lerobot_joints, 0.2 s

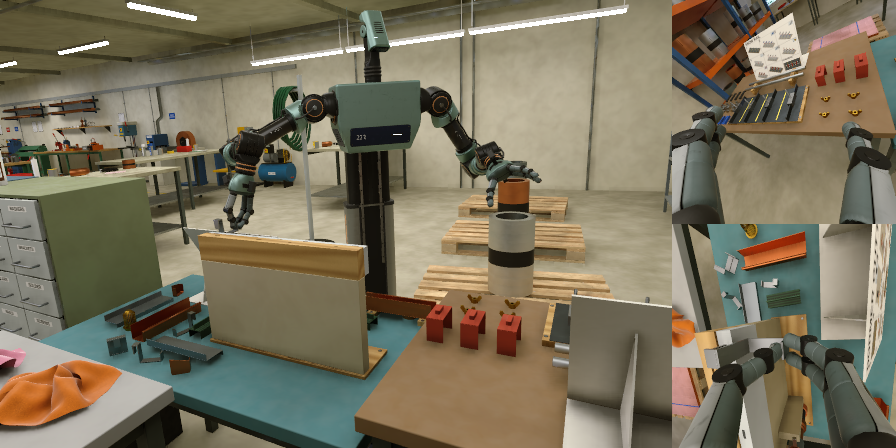R joints 4 64 106 49 -101 -125, 431 -540 328, 5 -28 -96, -72 66 -23, 0, tips 0 -9 146, 12 7 147, -12 9 147. L joints -15 36 130 17 -42 76, 536 286 366, 91 -14 -39, -34 -78 -52, 126, tips 0 75 145, 12 -74 147, -12 -74 147. Torso joints 817. Base. Camera 1763 -464 614, -96 16 -23, 18 98 -6
{"right_j1.pos": 3.5, "right_j2.pos": 64.2, "right_j3.pos": 106.2, "right_j4.pos": 48.9, "right_j5.pos": -101.4, "right_j6.pos": -124.9, "right_grip.pos": 0, "right_thumb_x.pos": 0.0, "right_thumb_y.pos": -8.6, "right_thumb_z.pos": 145.9, "right_index_x.pos": 11.5, "right_index_y.pos": 7.5, "right_index_z.pos": 146.8, "right_middle_x.pos": -11.5, "right_middle_y.pos": 8.7, "right_middle_z.pos": 146.5, "left_j1.pos": -15.4, "left_j2.pos": 35.6, "left_j3.pos": 129.8, "left_j4.pos": 16.6, "left_j5.pos": -42.5, "left_j6.pos": 76.1, "left_grip.pos": 100, "left_thumb_x.pos": 0.0, "left_thumb_y.pos": 75.1, "left_thumb_z.pos": 145.5, "left_index_x.pos": 11.5, "left_index_y.pos": -74.1, "left_index_z.pos": 146.5, "left_middle_x.pos": -11.5, "left_middle_y.pos": -74.1, "left_middle_z.pos": 146.5, "t1.pos": 817.0, "forward.pos": 0.0, "left.pos": 0.0, "turn_left.pos": 0.0}

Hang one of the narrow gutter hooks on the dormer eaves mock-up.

{"right_j1.pos": 4.0, "right_j2.pos": 63.0, "right_j3.pos": 105.7, "right_j4.pos": 47.5, "right_j5.pos": -101.7, "right_j6.pos": -125.6, "right_grip.pos": 0, "right_thumb_x.pos": 0.0, "right_thumb_y.pos": -1.9, "right_thumb_z.pos": 142.5, "right_index_x.pos": 11.5, "right_index_y.pos": 3.1, "right_index_z.pos": 144.4, "right_middle_x.pos": -11.5, "right_middle_y.pos": 3.1, "right_middle_z.pos": 144.5, "left_j1.pos": -15.5, "left_j2.pos": 35.8, "left_j3.pos": 129.8, "left_j4.pos": 16.5, "left_j5.pos": -42.3, "left_j6.pos": 76.4, "left_grip.pos": 100, "left_thumb_x.pos": 0.0, "left_thumb_y.pos": 75.2, "left_thumb_z.pos": 145.4, "left_index_x.pos": 11.5, "left_index_y.pos": -74.1, "left_index_z.pos": 146.5, "left_middle_x.pos": -11.5, "left_middle_y.pos": -74.1, "left_middle_z.pos": 146.5, "t1.pos": 817.0, "forward.pos": 0.1, "left.pos": 0.2, "turn_left.pos": 0.0}
